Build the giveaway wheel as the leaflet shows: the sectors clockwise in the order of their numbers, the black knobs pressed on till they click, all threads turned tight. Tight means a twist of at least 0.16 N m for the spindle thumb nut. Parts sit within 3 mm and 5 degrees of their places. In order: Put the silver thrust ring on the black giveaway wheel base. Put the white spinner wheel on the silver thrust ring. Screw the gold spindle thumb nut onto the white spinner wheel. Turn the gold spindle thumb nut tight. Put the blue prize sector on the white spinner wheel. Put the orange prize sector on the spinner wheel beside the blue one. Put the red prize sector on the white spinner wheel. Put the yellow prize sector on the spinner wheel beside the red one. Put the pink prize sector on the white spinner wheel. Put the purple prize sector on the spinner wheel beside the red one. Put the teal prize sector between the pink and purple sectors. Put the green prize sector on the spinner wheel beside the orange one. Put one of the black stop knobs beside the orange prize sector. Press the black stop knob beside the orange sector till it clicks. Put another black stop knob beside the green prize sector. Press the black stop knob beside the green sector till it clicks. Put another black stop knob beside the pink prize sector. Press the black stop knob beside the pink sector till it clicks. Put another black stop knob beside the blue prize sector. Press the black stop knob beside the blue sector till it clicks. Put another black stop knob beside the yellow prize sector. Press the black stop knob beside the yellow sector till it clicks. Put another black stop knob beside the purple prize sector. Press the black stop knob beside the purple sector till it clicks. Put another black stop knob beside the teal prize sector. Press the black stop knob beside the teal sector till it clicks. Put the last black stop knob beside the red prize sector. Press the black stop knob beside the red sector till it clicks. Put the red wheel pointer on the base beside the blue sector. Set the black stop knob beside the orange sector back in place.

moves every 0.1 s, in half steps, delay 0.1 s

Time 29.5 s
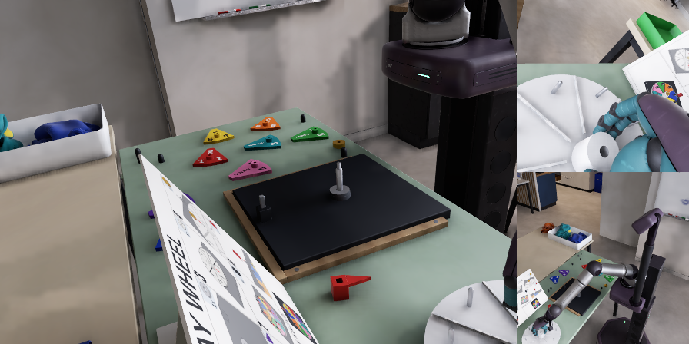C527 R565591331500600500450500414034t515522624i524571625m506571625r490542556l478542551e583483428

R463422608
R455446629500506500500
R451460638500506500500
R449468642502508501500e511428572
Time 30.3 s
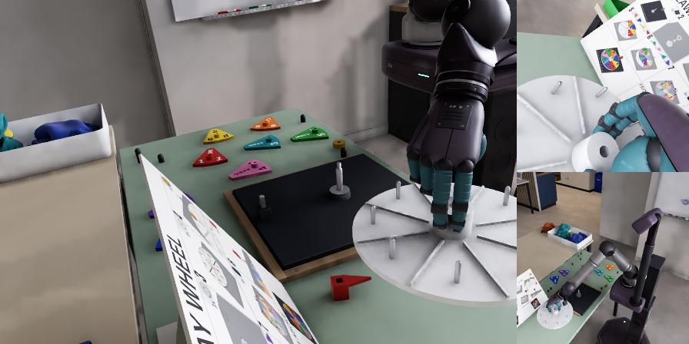C527 R550575370500600500445500417034t515522624i524571625m506571625r490542556l478542551e586457451

R449480642500508500500
R451480644502508501500
R451482644
R451484644502506499500
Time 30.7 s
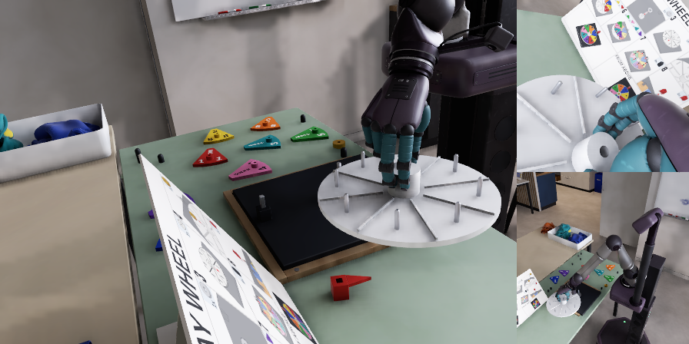C527 R541572392500600499441499419034t515522624i524571625m506571625r490542556l478542551e587450462

R451488644501506498500e483472568
R449492643500508500500e483476562
R452502640500508500500e482484547
R460518620e481498515
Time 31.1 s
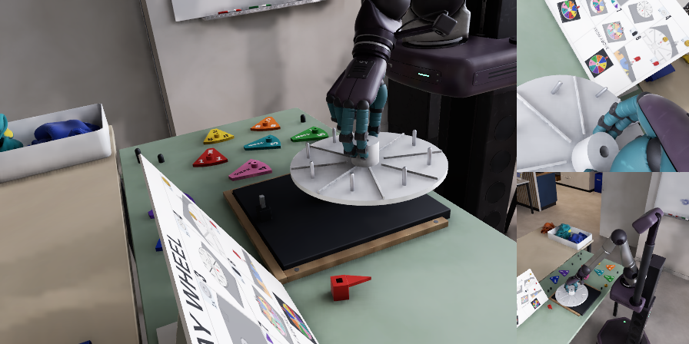C527 R533571415500600500438500421034t515522624i524571625m506571625r490542556l478542551e585446472

R469532595500504500500e481510486
R481528559e486512477
Re492510485
hold
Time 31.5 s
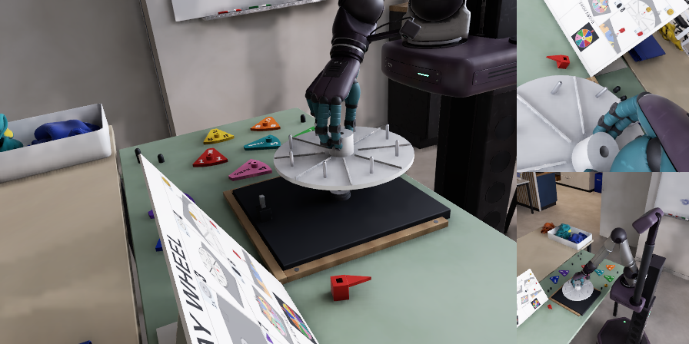C527 R527575429500600500437500423034t515522624i524571625m506571625r490542556l478542551e582447469

R500498506
R501496504502500501500
hold
hold
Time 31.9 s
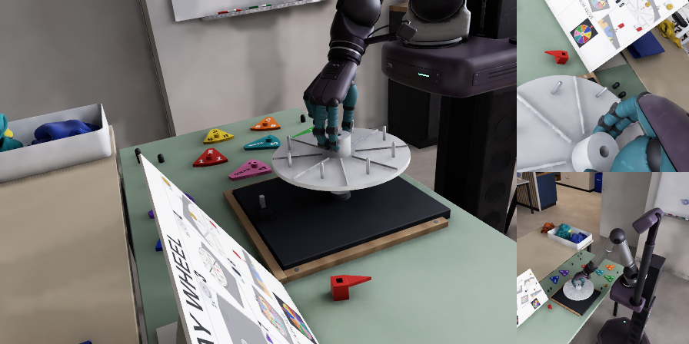C527 R527576430500600500436500423034t515522624i524571625m506571625r490542556l478542551e582447469

hold
hold
R500498500498498499500
R501500498
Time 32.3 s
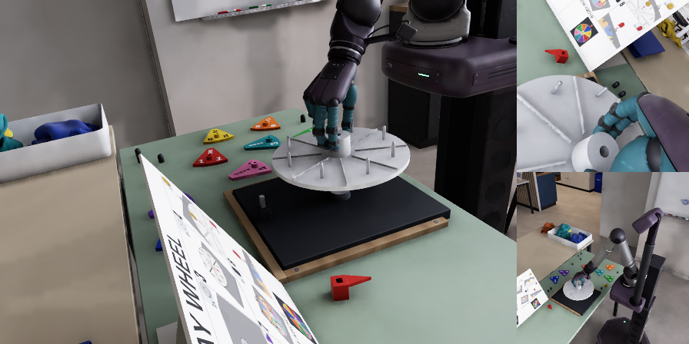C527 R527576430500600500437500423034t515522624i524571625m506571625r490542556l478542551e582447469

R500506500
R502510501
R501512502
R501512502
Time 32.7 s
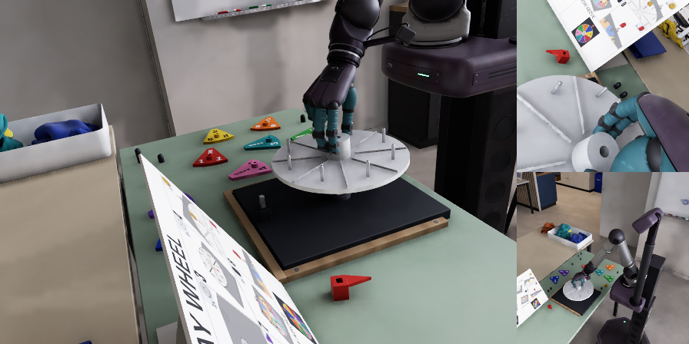C527 R527577430500600500437500422034t515522624i524571625m506571625r490542556l478542551e581448467

R501512502
R501512502m500486494r499501500
R501510502
R501510502
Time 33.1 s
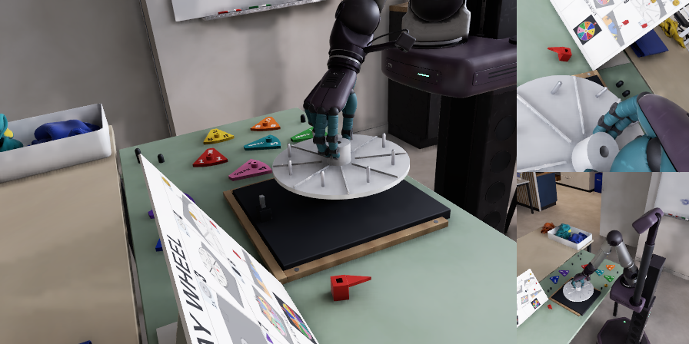C527 R527580430500600500437500422034t515522624i524571625m506571625r490543556l478542551e581450464

R501512502
R501512502
R501512502
R501512502
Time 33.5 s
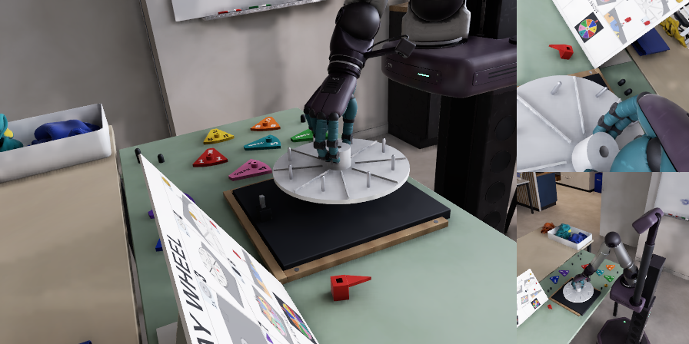C527 R527582430500600500437500422034t515522624i524571625m507571625r489543556l478542551e580452460

R501512502
R501512502
R501512502
R501512502
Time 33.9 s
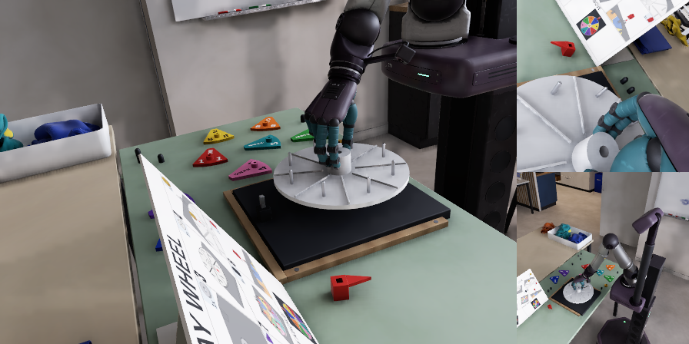C527 R527585430500600500437500422034t515522624i524571625m507571625r489543556l478542551e580454457

R501512502
R501512504
R501510504
R501512502
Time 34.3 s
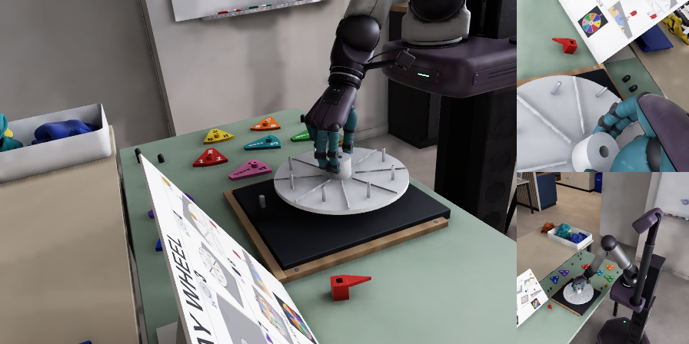C527 R527587430500600500437500422034t515522624i524571625m507571625r489543556l478542551e579456454

R501512502
R501512502
R501512502
R501512502
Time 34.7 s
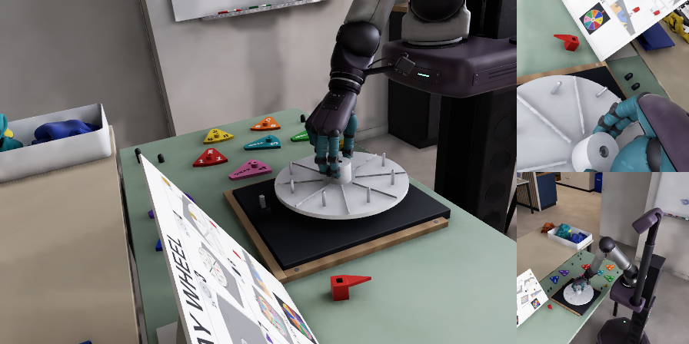C527 R527590430500600500437500422034t515522624i524571625m507571625r489543556l478542551e578458451

R501510502
R501508502
R501506502
R501504502
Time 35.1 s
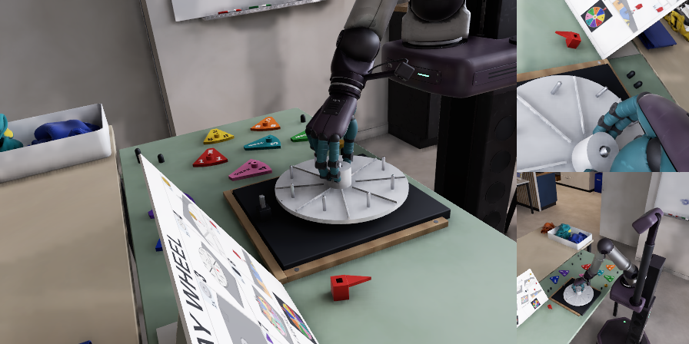C527 R527592430500600500437500422034t515522624i524571625m507571625r489543556l478542551e578460448

R501504502
hold
hold
hold
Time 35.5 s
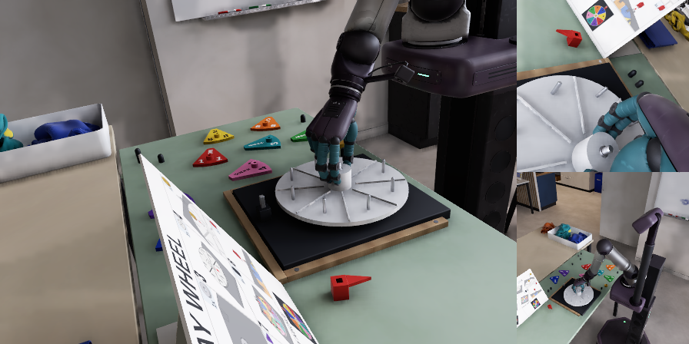C527 R527593430500600500437500422034t515522624i524571625m507571625r489543556l478542551e577461447

hold
hold
R501498502
hold
R501500502
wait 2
Rt502526492m499487495
Rt501513498i499494499m500493498
Rt500499500i500501500m501500500
Rt500498500i500502500m500502500
Rt500496500i500504500m500504500
R501498502t500490500i500511500m500511500r500498502l501499502
R501492502m500511500r500499504l500499503e499492512
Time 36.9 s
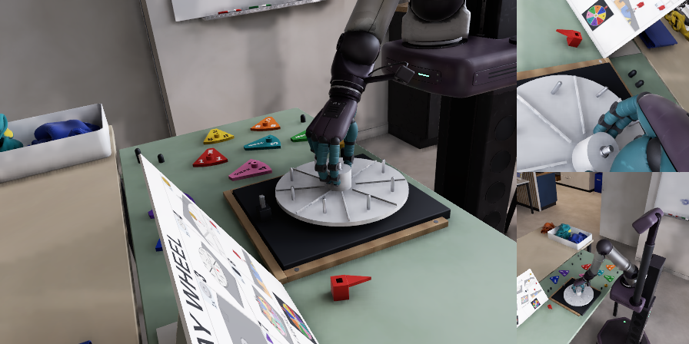C527 R527593430500600500437500422042t515518624i524574626m506574625r489543556l478542551e577462447

R499464502t500495500i500506500m500506500r501497504l500499503e506466543
R501434504500498500500r500499505l501498505e515440579
R504422522500488500500r500500504l501499503e510430603
R508430546500476500500t500507500i500495500m500495500r500500505l501499505
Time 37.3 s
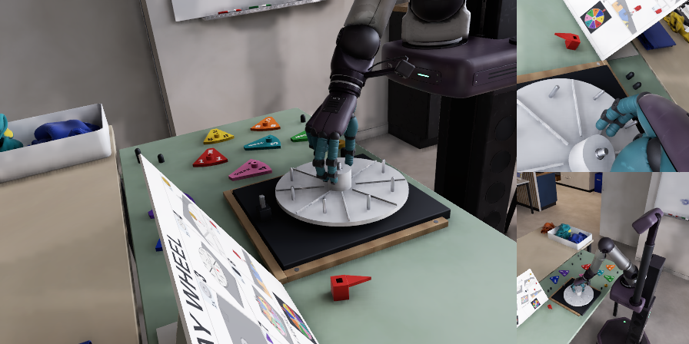C527 R527587430500600500438500422057t515511625i524583626m507583625r490540562l478540556e579454457

R509458569500462500500t500505500
R512482580500454500500t500505500i500495500m500495500
R517504588500450500500t500501500i500499500m500499500r500500501
R518514590500448500500t500508499i500496499m500496499r500500499l500500499
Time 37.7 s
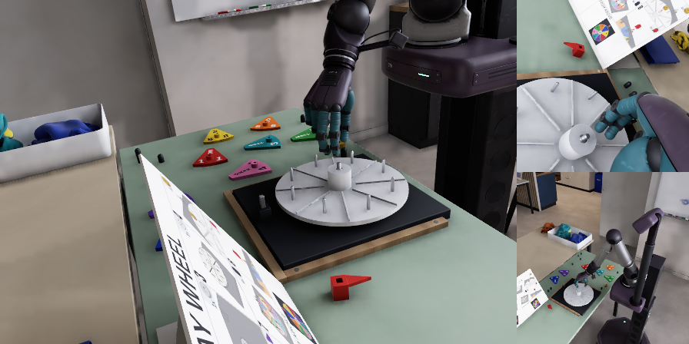C527 R528580440500600500455500411046t515516625i524577626m507577625r490540566l479539559e575450468

R517518592500448500500t500502500i500498500m500498500r500500501l500499500
R517520594501448498500t500508499i500495499m500495499r500500499l500500499
R517520592501448498500t500498500i500500501m500500501r500500501l500500501
R517522594501446498500i500501500
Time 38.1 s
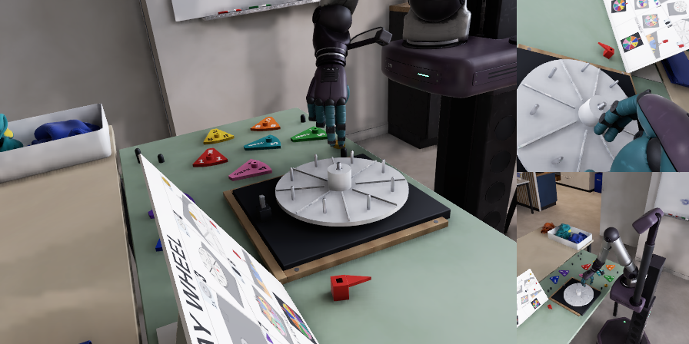C527 R531583454499600500482500402037t515522624i524573625m507574625r490540565l479539559e565453469

R516520592501446498500
R516522592501448498500m500501500
R516520592500448500500e432536506
R516522592500450500500
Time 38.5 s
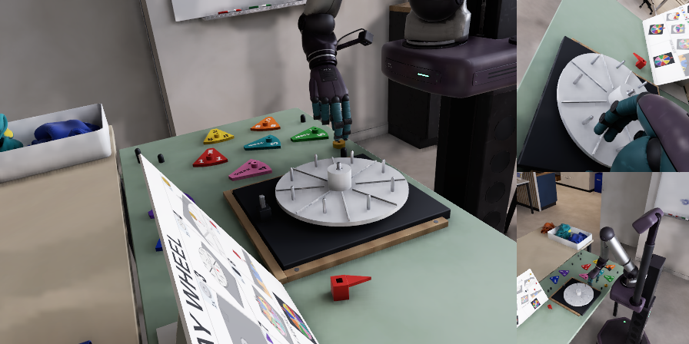C527 R533587469500600500512500401042t515519624i524575625m507575626r490540566l478539560e553458470

R515520585501452498500e440528529
R516520575501458498500e448504581
R513520570501460498500e458488627
R512524574500458500500e462488656
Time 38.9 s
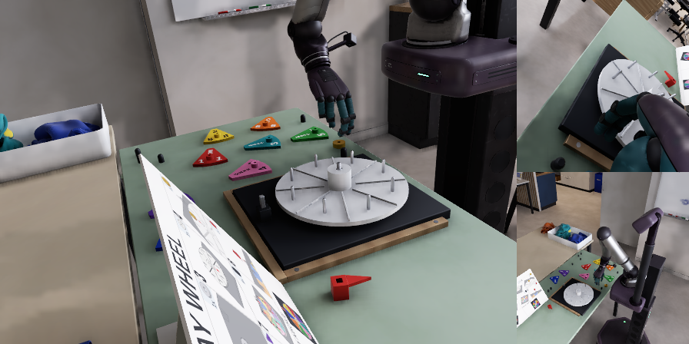C527 R536590482500600500538500407042t515518624i524575625m507576625r490540566l478539560e544460480

R511530580500454500500e466500657
R508542573499458502500e462516641
R508548560499466502500e463528616
R506536537499478502500e472524575
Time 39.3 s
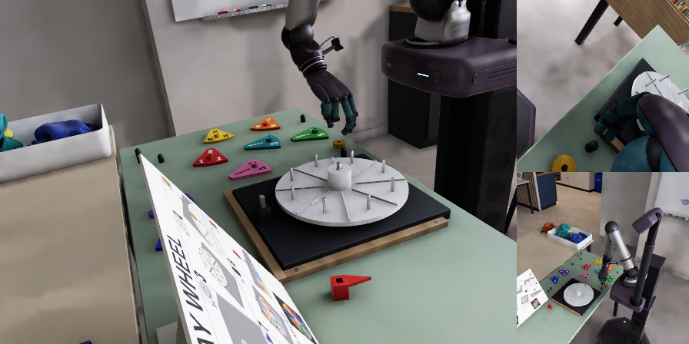C527 R537596494500600500559500419042t515518624i524575625m507576625r490540566l478539560e538461503

R503520520e485514537
Re497506512
hold
hold
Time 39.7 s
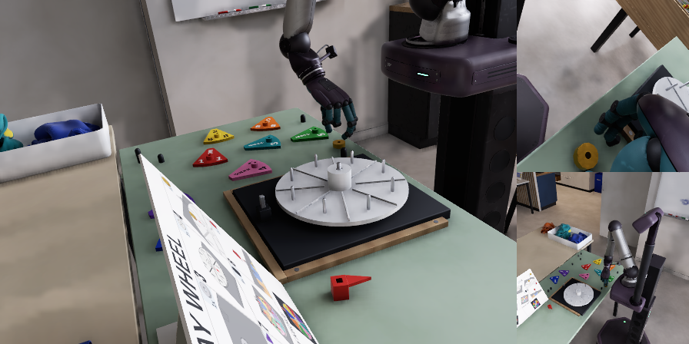C527 R537600497500600500564500423042t515518624i524575625m507576625r490540566l478539560e536463508

R502502501
R504516499e487512511
R505532497t500505500i500495500m500495500e476526520
R505540497e471532527
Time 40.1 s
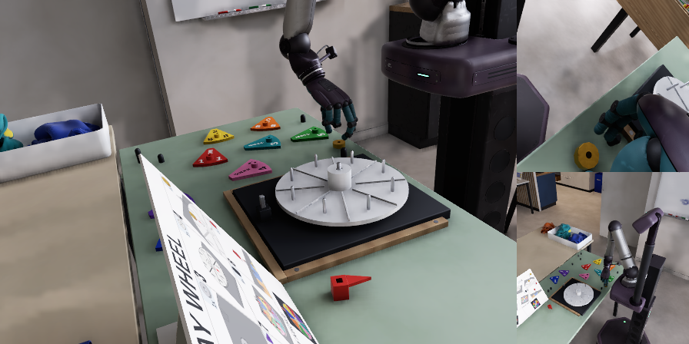C527 R538601497500600500564500423042t515519624i524575625m507575625r490540566l478539560e534465509

R503536497i500495500m500495500e474530526
R502524499t500503500i500495500m500494500e482520518
R504512499500500500500t500503500i500495500m500495500e491510510
Rt500503500i500495500m500494500
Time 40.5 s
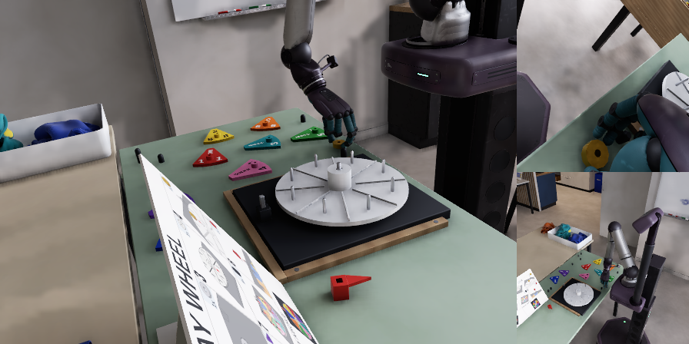C527 R538606497500600500564500423029t515524624i524568625m507568626r490540566l478539560e531468512

R502500501t500499500i500495500m500494500
Rt500501500i500499500m500499499
Rt501510498i499497499m500497498r500500498l501500499
Rt501519495i499495498m499494497r500500497l501500497
